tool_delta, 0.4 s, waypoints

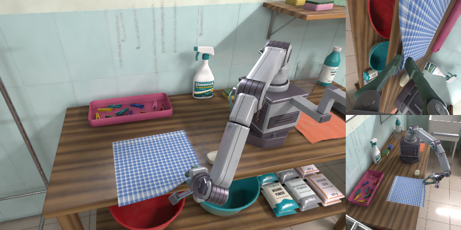R 55 590 501, -19 65 74, -15 -76 63, 9. Camera 622, 0 57 82, 100 0 0

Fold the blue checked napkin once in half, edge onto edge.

R500500498500500500491
